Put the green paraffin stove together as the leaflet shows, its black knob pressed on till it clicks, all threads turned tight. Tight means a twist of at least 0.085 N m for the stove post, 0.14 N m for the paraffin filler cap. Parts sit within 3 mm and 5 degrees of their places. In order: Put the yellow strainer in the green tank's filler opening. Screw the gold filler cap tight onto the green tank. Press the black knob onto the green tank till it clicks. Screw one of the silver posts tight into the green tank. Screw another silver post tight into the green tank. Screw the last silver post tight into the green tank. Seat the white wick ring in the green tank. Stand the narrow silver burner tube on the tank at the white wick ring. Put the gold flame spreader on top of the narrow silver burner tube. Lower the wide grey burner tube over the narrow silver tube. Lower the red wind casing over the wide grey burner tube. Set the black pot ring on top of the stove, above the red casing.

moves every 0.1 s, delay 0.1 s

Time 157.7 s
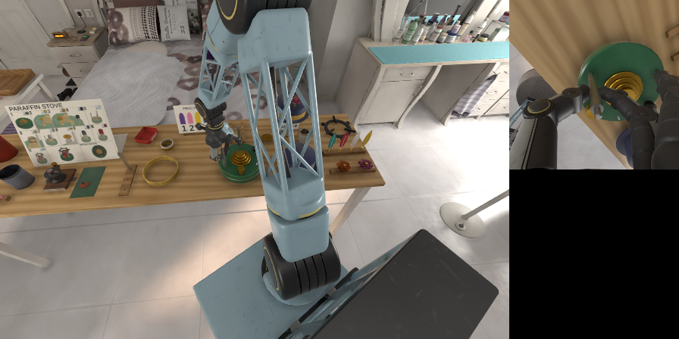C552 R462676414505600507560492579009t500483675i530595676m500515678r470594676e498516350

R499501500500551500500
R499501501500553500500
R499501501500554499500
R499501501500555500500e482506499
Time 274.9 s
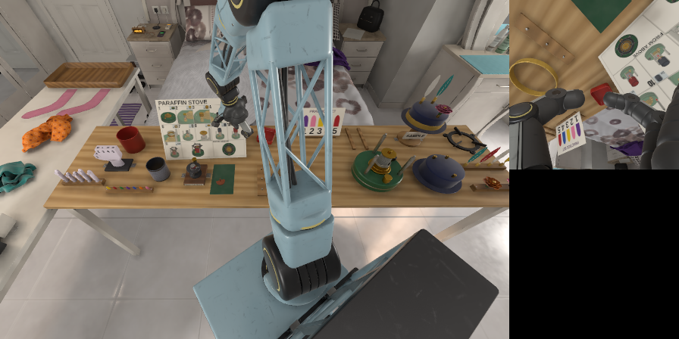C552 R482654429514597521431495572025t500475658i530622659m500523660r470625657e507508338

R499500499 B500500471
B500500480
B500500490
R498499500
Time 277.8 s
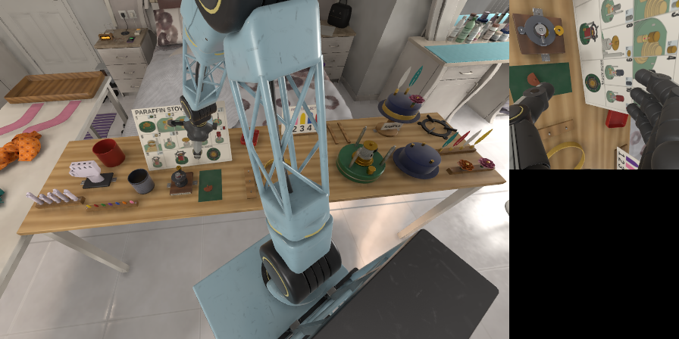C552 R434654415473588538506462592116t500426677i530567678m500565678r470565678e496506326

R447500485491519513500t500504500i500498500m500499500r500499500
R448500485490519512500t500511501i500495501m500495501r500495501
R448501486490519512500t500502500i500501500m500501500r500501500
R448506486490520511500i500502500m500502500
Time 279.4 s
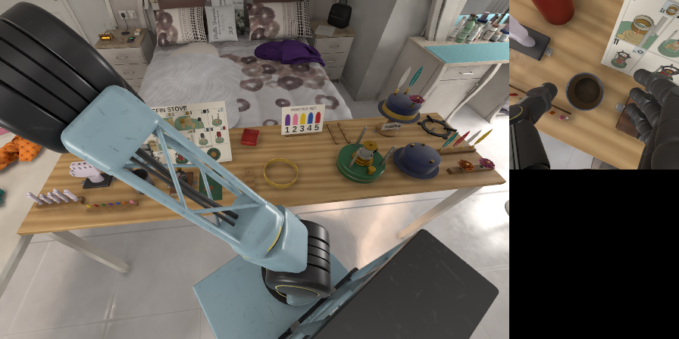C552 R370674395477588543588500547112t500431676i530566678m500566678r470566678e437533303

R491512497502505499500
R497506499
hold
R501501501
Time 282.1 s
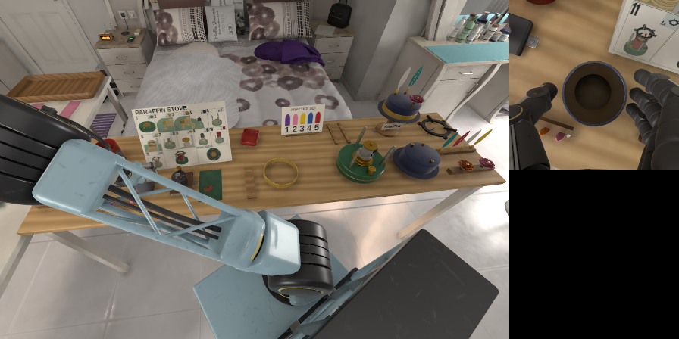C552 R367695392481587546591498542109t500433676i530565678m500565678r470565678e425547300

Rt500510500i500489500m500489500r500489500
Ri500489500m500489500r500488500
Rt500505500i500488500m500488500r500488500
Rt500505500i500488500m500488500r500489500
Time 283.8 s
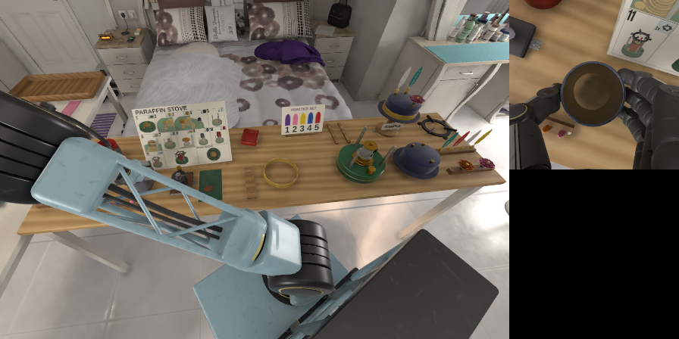C552 R368689393481587546591498542080t500445676i530541678m500549678r470542678e428543298

R500485500
R500493500
hold
hold
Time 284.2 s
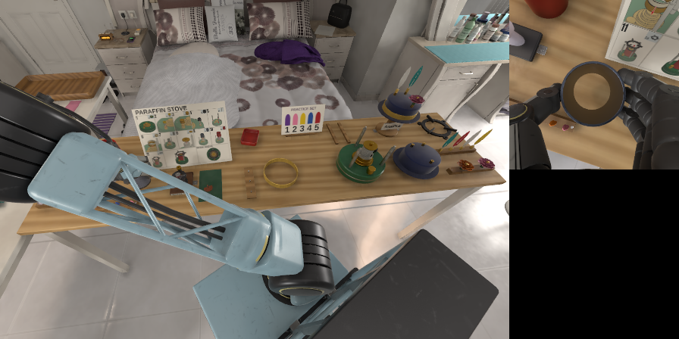C552 R368684392481587546591498542080t500445676i530541678m500549678r470542678e430540297

hold
R505495501500501500500
R511489501500503500500
R520479502500505500500
R528471503500507500500
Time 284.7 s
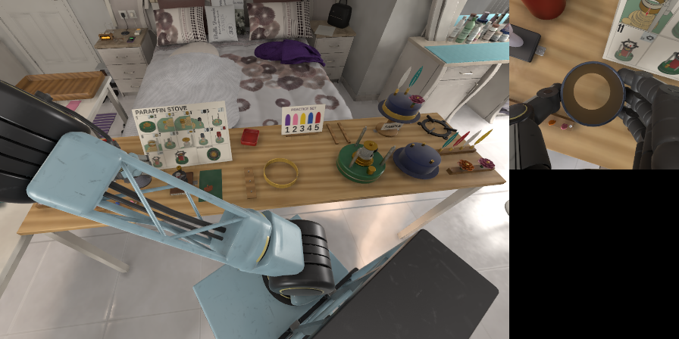C552 R370681393482587546592498539080t500445676i530541678m500549678r470542678e432537295

R537462504500509500500e525474487
R544455505500510500500e530471485
R547452506500511500500
R548452506500512499500
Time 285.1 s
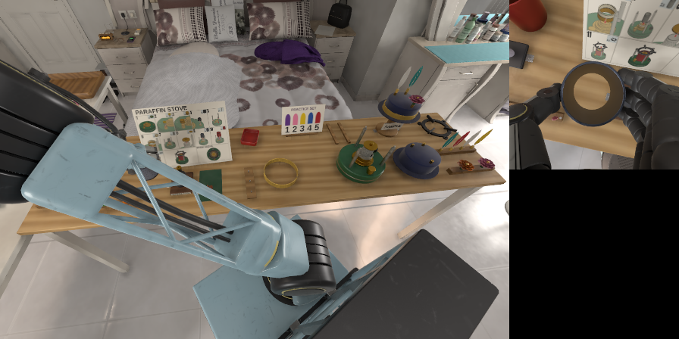C552 R386665395487587548596499528080t500445676i530541678m500549678r470542678e444526289

R548452506500512499500
R548453505500512499500
R551457506500512499500
R553464507500512499500
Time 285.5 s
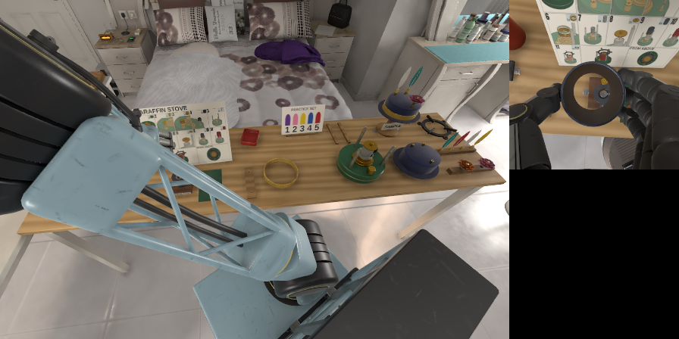C552 R406645398495587549599499511080t500445676i530541678m500549678r470542678e458516282

R557474508500512499500e528485493
R561483508500512499500e525487496
R565491508500512499500e519490498
R567497508500512499500e515492499
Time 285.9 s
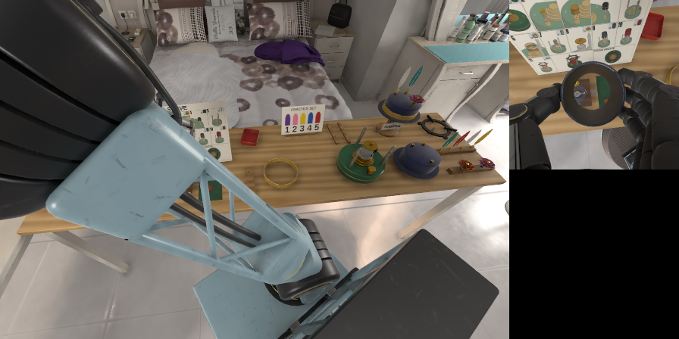C552 R431635401503587549600499495080t500445676i530541678m500549678r470542678e469510280

R568499508500512499500e513494501
R569500508500512499500
R568499508500512499500
R568500508500512499500
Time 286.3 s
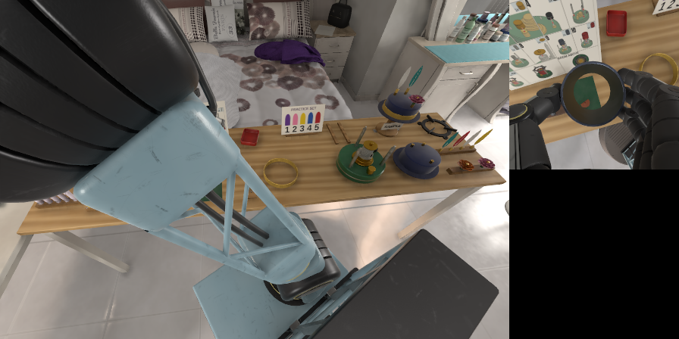C552 R459635405511587548598499479080t500445676i530541678m500549678r470542678e476507282

R568500509500512499500
R568500509500512499500e510496513
R568499509500512499500e511496515
R568499509500512499500e509497517
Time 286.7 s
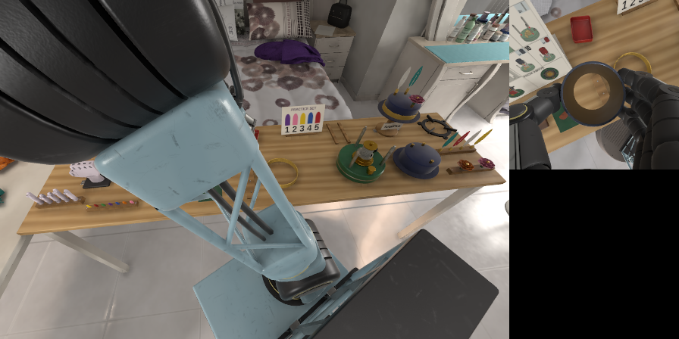C552 R487635409519587545593499463080t500445676i530541678m500549678r470542678e482504287

R568499508500512499500e507498519
R567499508500511499500e507498521
R562499508500511499500
R556499508500510499500
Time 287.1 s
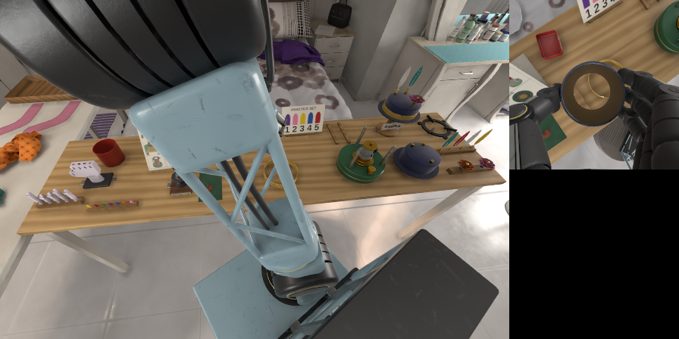C552 R515635413526588540586498448080t500445676i530541678m500549678r470542678e486503296

R551499507500509499500
R549499507500508500500e503502521
R548499506500508500500e495505523
R548499506500509499500e489507526
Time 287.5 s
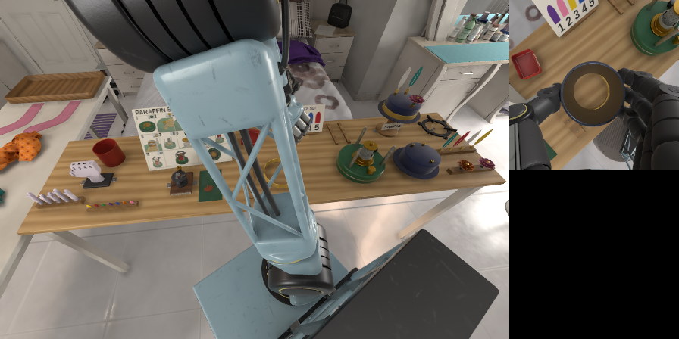C552 R536635416530588536579499438080t500445676i530541678m500549678r470542678e487503305

R546499506501508499500e488508528
R547500506501508499500e490510530
R547500506500508499500e492511532
R547499506500508500500e493512535
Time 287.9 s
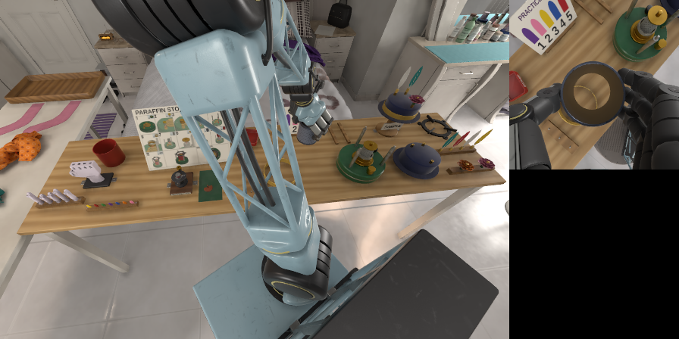C552 R556635418535588533571498429080t500445676i530541678m500549678r470542678e484507318

R546499506500508500500e493513537
R548499505500508499500e494515540
R549500506500508499500e495518543
R550499507500509500500e496522546
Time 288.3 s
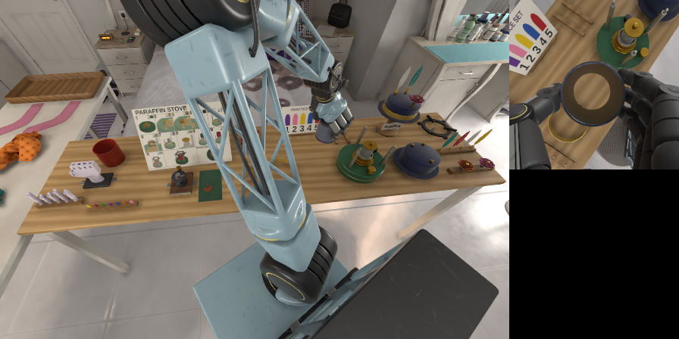C552 R573635421538588529563498423080t500445676i530541678m500549678r470542678e482511329

R552499506500509500500e497527550
R553499506500509500500e500529553
R553501506500509499500e511526549
R553504507500509499500e522520543
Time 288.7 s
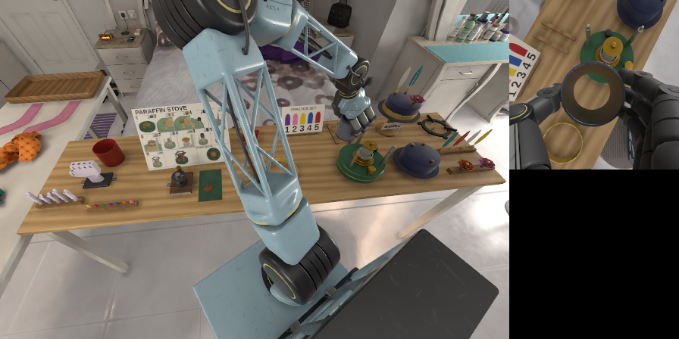C552 R598635424541588523552498414080t500445676i530541678m500549678r470542678e483524355

R553506506501509500500e528518539
R551511506501509500500e531519537
R547516505500508499500
R536519504500507499500
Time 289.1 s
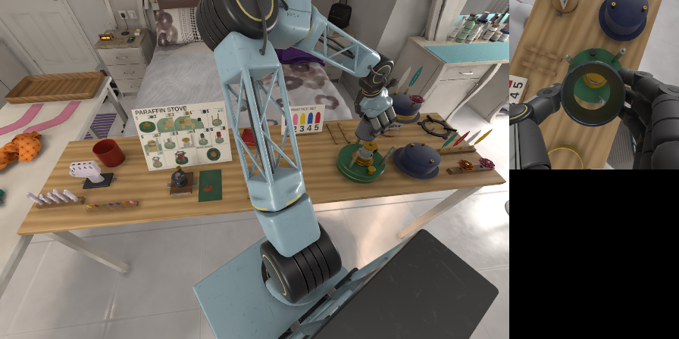C552 R619639427543588517540498408080t500445676i530541678m500549678r470542678e496533372

R524518503501505499500r500492498
R512513502
R505508500
R501503499500500500500
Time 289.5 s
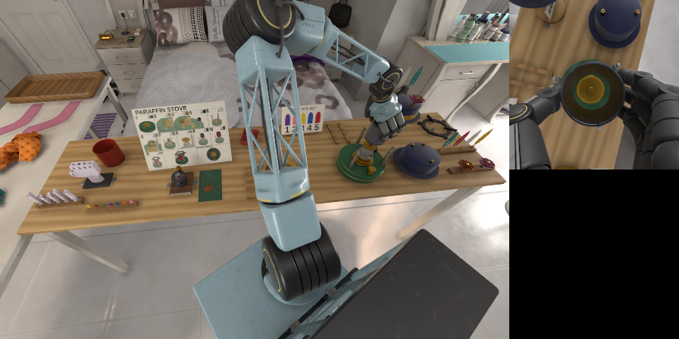C552 R629646429545588515534498406080t500445676i530541678m500549678r470541678e501537378

hold
R499499500
hold
hold
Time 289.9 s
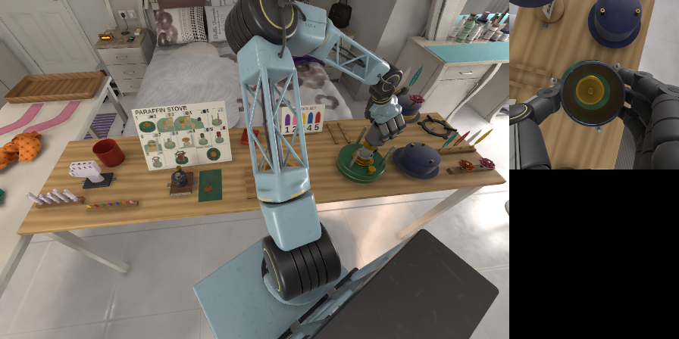C552 R629646429545588515534498406080t500445676i530541678m500549678r470541678e501537378

hold
hold
R499500499
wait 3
R500502501
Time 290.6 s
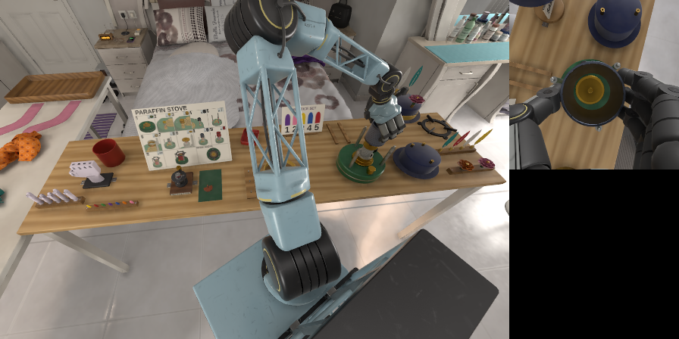C552 R629647428545588515534498406080t500445676i530541678m500549678r470541678e501537378

R499506502
R499513502
R499521501501501499500
R499528500
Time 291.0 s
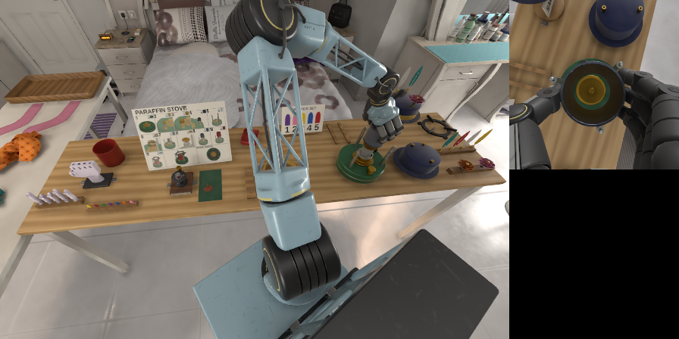C552 R628652429545588515534498406080t500445676i530541678m500549678r470541678e502538380

R500530500
R500531500
R500532500
R500531500
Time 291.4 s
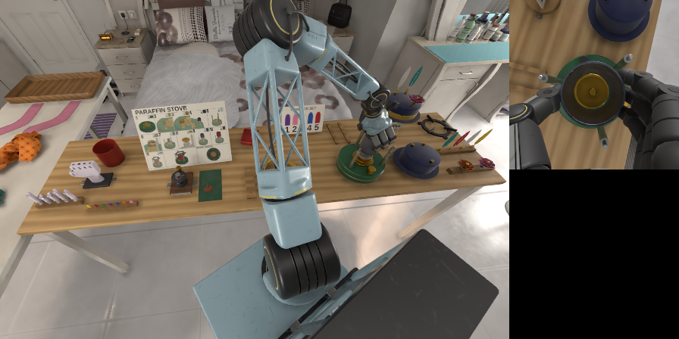C552 R628665429546588515534498406080t500445676i530541678m500549678r470541678e506542384

R500529500
R499522499
R499516499
R499510500
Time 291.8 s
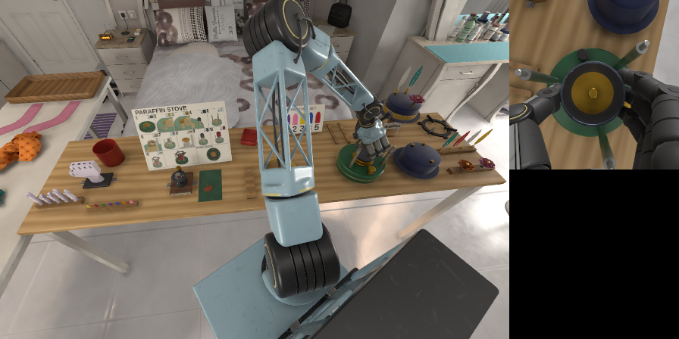C552 R628675429546588515534498406080t500445676i530541678m500549678r470541678e511544386

R500508500
R500505500
R500504500
hold
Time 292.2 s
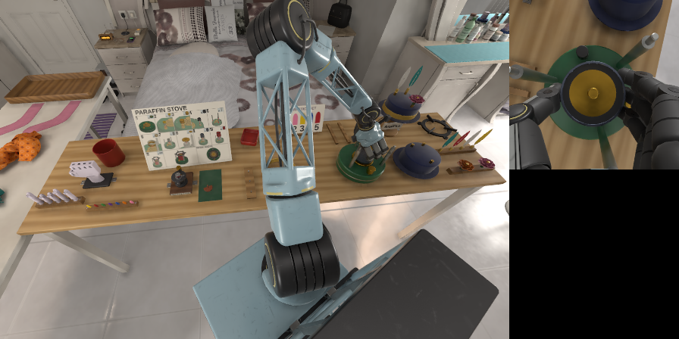C552 R628678429546588515534499406080t500445676i530541678m500549678r470541678e513545387

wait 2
Rt500512499i500496499m500491499r500495499
Rt500504500i500499500m500497500r500498500
Rt500499500i500501500m500501500r500501500
hold
Rt500499500i500501500m500501500r500501500
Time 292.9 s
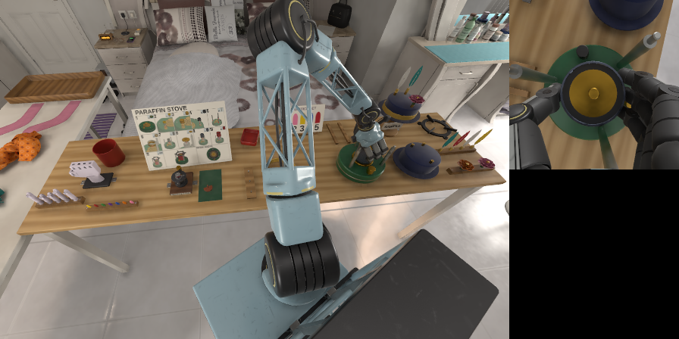C552 R628678429546588515534499406084t500443676i530542678m500551678r470543678e513545387

Ri500501500m500501500r500501500
Rt500497500i500503500m500503500r500503500
Rt500493500i500510500m500506500r500510500
Rt500490500i500515500m500509500r500516500
Rt500493500i500514500m500507500
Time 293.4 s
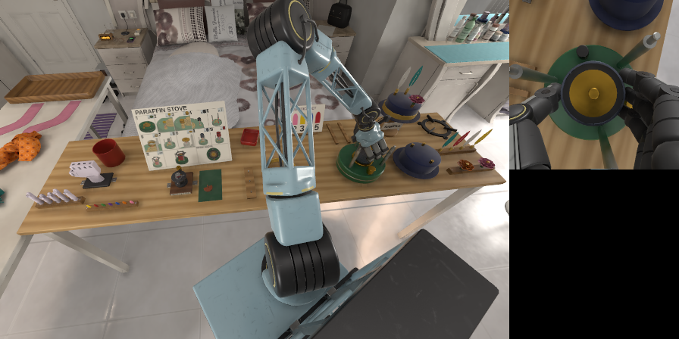C552 R628678429546588515534499406091t500440676i530548678m500554678r470548678e513545387

Rt500497500m500504500
Rt500501500r500503500
Rt500503500
R500497499
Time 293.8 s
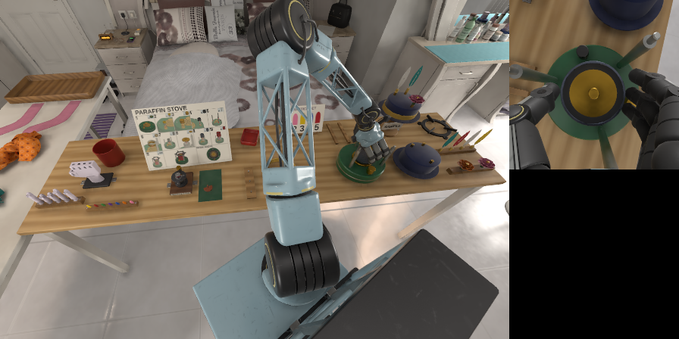C552 R628678429546588515534499406100t500436676i530559678m500559678r470559678e513545387

R500492499
R499482500
R499472501
R500464500
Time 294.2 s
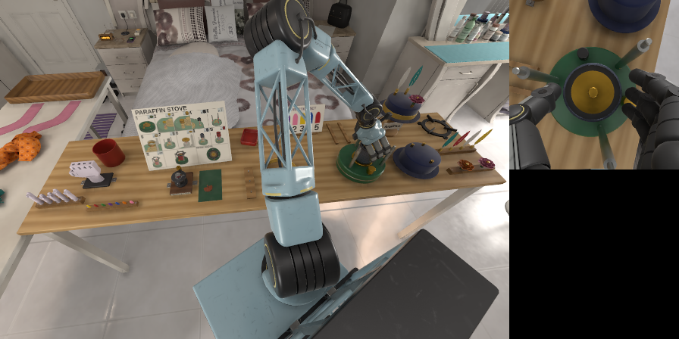C552 R628671429546588515534499406099t500437676i530559678m500559678r470559678e509543385

R500463500
R501470500e486496494
R501479500
R500490500
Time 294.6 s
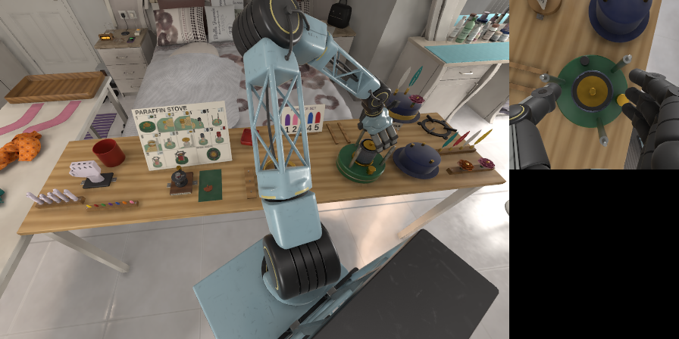C552 R628659429546588515534499406099t500437676i530559678m500559678r470559678e504540382

hold
R500500500
hold
R499499500t500499500i500502500m500502500r500502500
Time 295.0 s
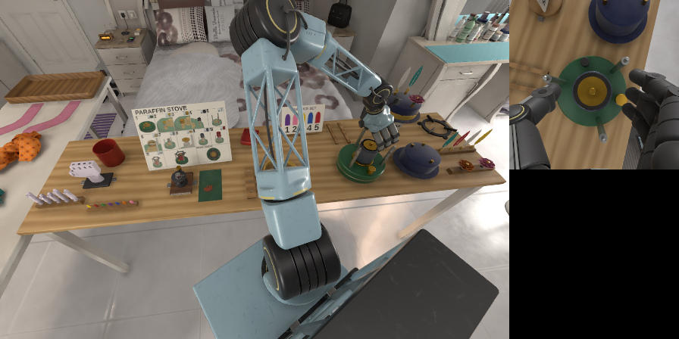C552 R628658429546588515534499406099t500437676i530559678m500559678r470559678e504540381

R493496500499498501500t500496500i500506500m500505500r500506500
R483492501498496501500t500492500i500509500m500509500r500509500
R469486501497493502500t500489500i500511500m500511500r500511500
R456480501496491503500t500488500i500511500m500511500r500511500
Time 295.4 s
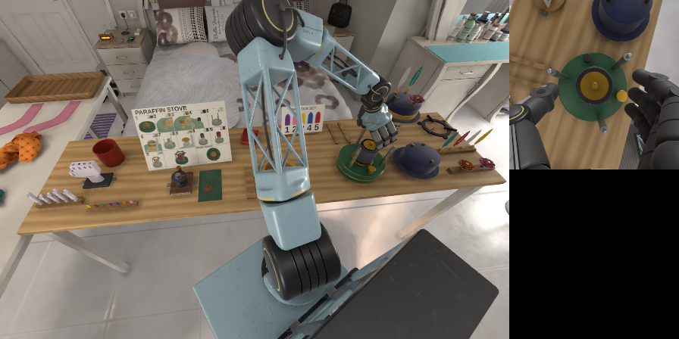C552 R621655429544589515539497408113t500431676i530567678m500567679r470567678e499537378

R446474502496489504500t500489500i500510500m500510500r500510500
R440472502495488504500
R436471502495487505500
R435470503495486505500
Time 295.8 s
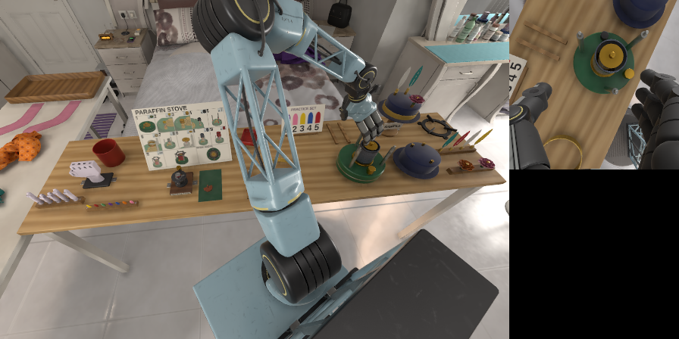C552 R597643430536592517554494416132t500421676i530577678m500577679r470577678e486528362

R436470503495486505500
R436471503495486505500
R435472504496486505500e478485459
R435473503496486505500
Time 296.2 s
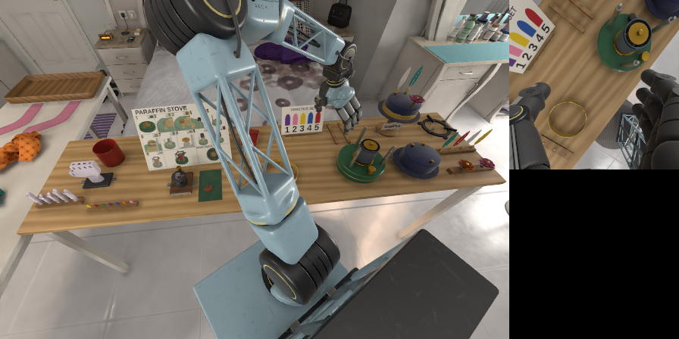C552 R570631431527595518570493429134t500420676i530577678m500577679r470577678e475521344

R433474503496485505500
R430478503497484505500
R426482504498484505500
R423488504498484505500
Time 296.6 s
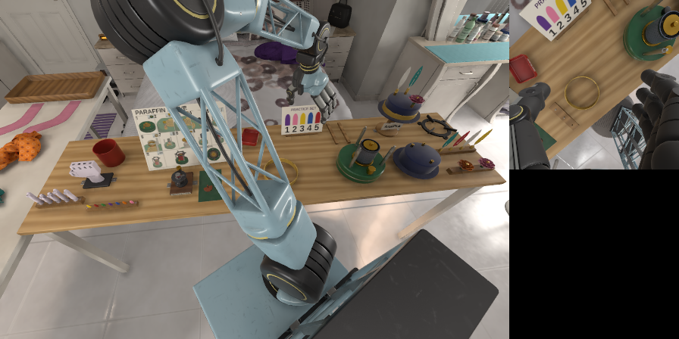C552 R541622431518597519584495447134t500420676i530577678m500577679r470577678e470515327

R421493504498484505500
R421497504498483505500
R421499503499483505500
R420500504499483505500
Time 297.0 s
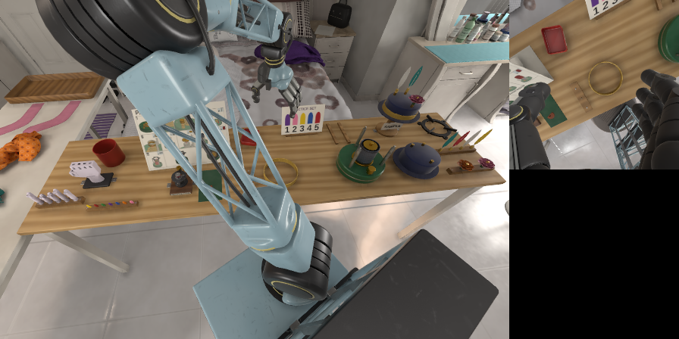C552 R509620432508598519595499468134t500420676i530577678m500577679r470577678e469513316

R420500504500483506500
R420500504500484506500
R420500503501484505500e494502492
R420500504502483505500e492503494
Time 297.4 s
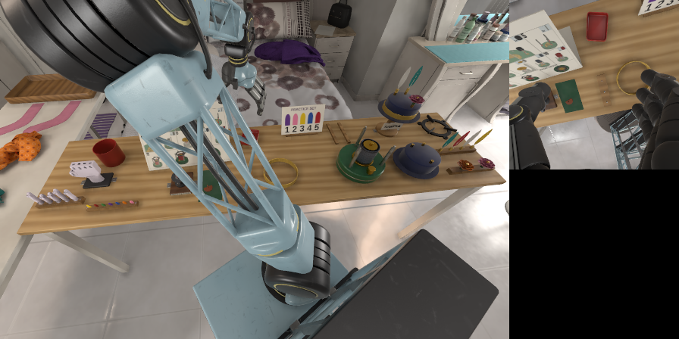C552 R476620432497598520599505490134t500420676i530577678m500577679r470577678e466513311

R419500504502483505500
R421500504502484505500
R421500504503484505500
R420500504504483506500
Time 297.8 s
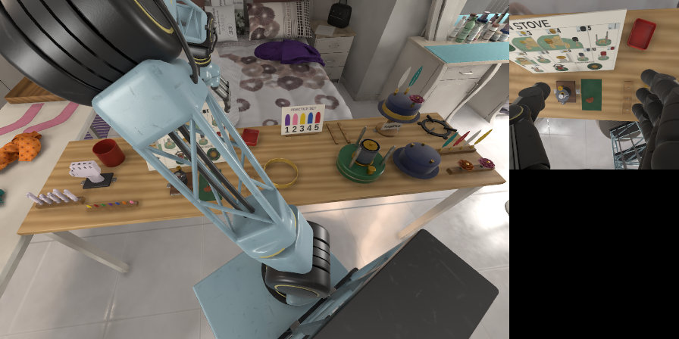C552 R442620433487597520598510514134t500420676i530577678m500577679r470577678e462515310

R421500504504483506500e486510505
R421500504504484505500
R420500504505484505500
R420500503505484505500
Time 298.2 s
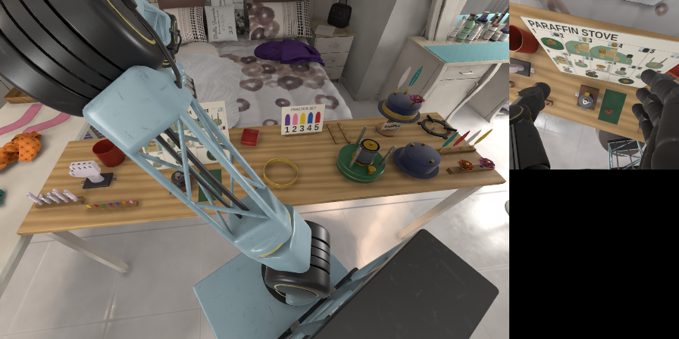C552 R409620434476595521592514538134t500420676i530577678m500577679r470577678e455520313

R421500504506484505500
R420501505506485505500e478520511
R420501504507485505500e477522512
R421501504507485505500e477523513
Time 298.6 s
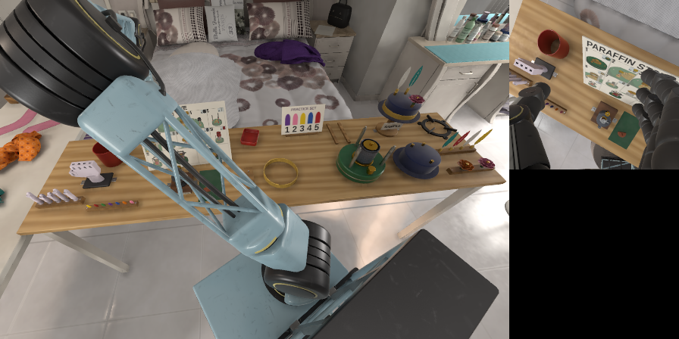C552 R376620434467592522580515558134t500420676i530577678m500577679r470577678e446529317

R422502504507485506500e478525516
R425507505508485506500e478528517
R429515505509485505500
R437527504509485505500
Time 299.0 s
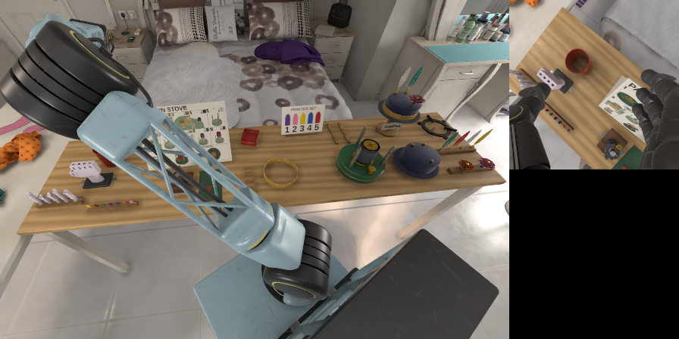C552 R345623435457587523565512575134t500420676i530577678m500577679r470577678e436541324

R445540504509486505500
R455555504509486505500
R461563503509487505500e485531520
R467565503509488505500e487531520
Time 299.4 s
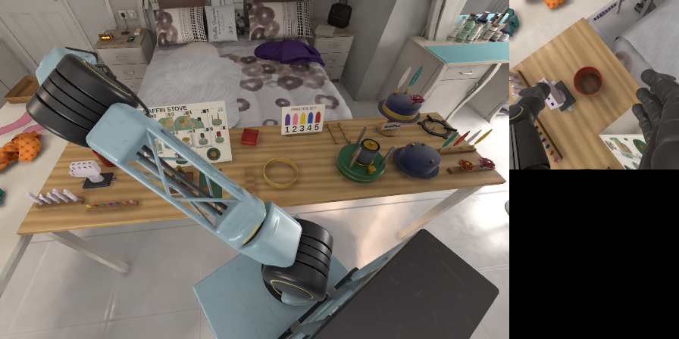C552 R324643435448582523547506588134t500420676i530577678m500577679r470577678e428554332

R473562502508490504500e490530520
R480552502507492504500e493526519
R486539502505494503500
R493525502503497502500
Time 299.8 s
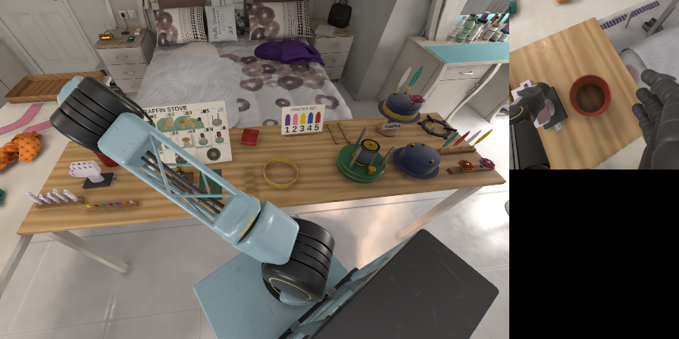C552 R314665435441577523535499594134t500420676i530577678m500577679r470577678e424565338

R498514502
R500506501
hold
hold
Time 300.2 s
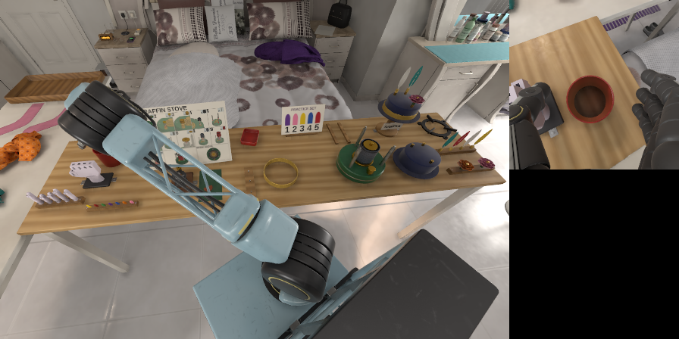C552 R314668436440577524535498594134t500420676i530577678m500577679r470577678e424567340

hold
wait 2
R501500501
hold
hold
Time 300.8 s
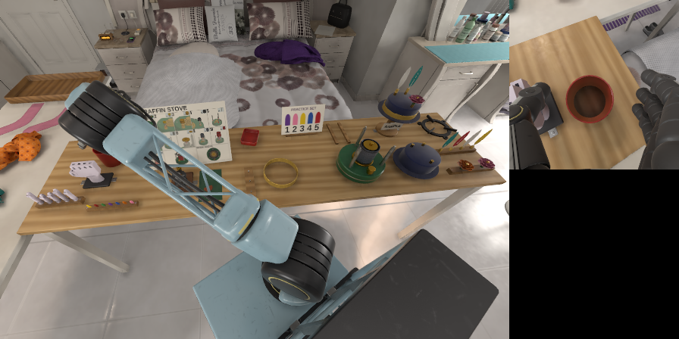C552 R314669436440577524535499594134t500420676i530577678m500577679r470577678e424567340

hold
R500505499500497500500
R499512498500494500500
R499522498500494500500
R499529498500495500500
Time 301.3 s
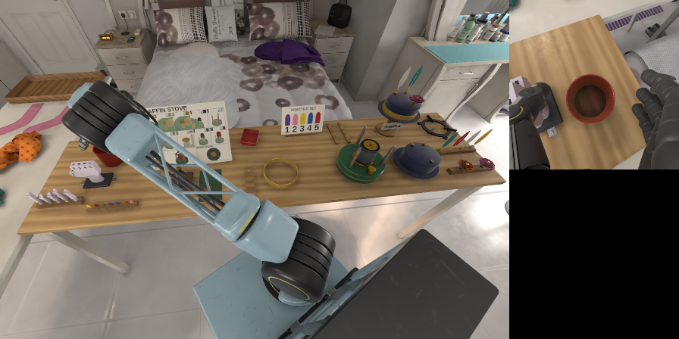C552 R314672435439577521530498595134t500420676i530577678m500577679r470577678e425570343

R499533498
R500534500
R501531500
R500524500e497514506
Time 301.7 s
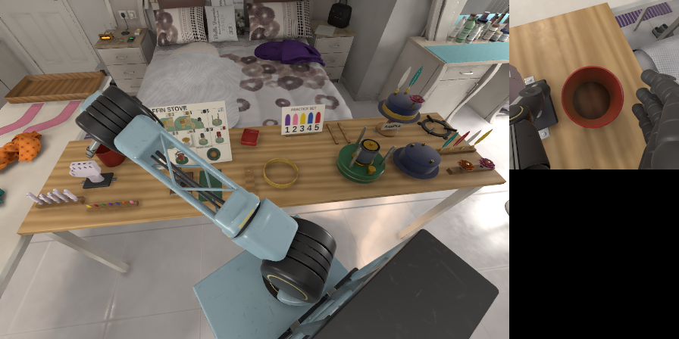C552 R313686435439577518527498596134t500420676i530577678m500577679r470577678e424576348

R501515500e498509504
R500509500e499506502
Re500502501
R501501500
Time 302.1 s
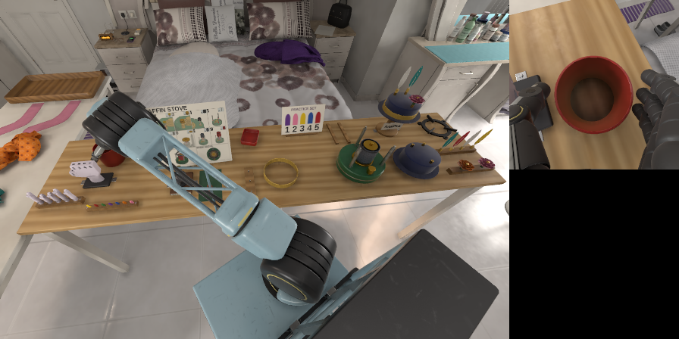C552 R313691435439577519527498596134t500420676i530577678m500577679r470577678e423579349

hold
R500500500500499500500
hold
R500500500
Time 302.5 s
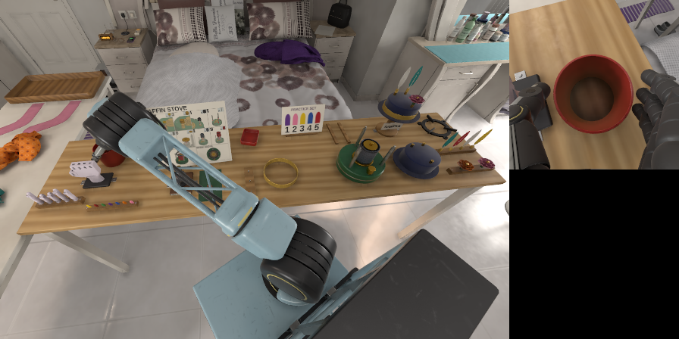C552 R313692435438577518526498596134t500420676i530577678m500577679r470577678e423579350

Rt500503500i500499500r500498500
R501499499t500506500i500495500m500496500r500495500
R501500499t500509500i500492500m500493500r500492500
Rt500511500i500489500m500490500r500490500
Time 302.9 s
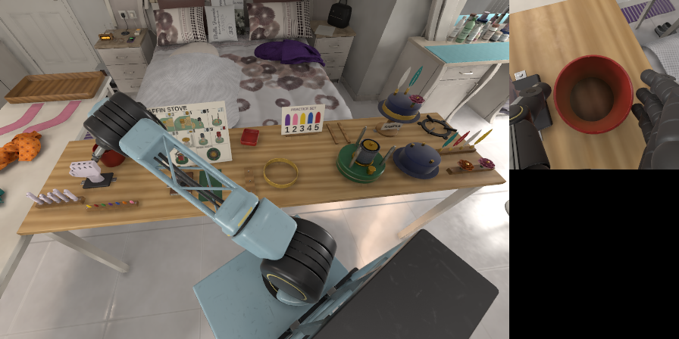C552 R313692435438577518526498597128t500424676i530574678m500575679r470574678e424579350

Ri500489500m500490500r500489500
Rt500507500i500489500m500490500r500488500
Rt500505500i500489500m500490500r500488500
Rt500506500i500495500m500489500r500495500
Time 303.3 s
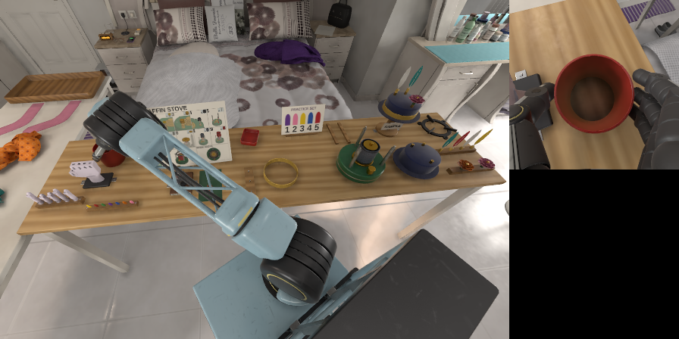C552 R313692435438577518526498597107t500433676i530561678m500563679r470561678e424579350

Rt500507500i500495500m500502500r500495500
Rt500499500i500499500m500500499r500498500
Rt500506501i500495500m500496500r500495500
Rt500513501i500491500m500491500r500491500
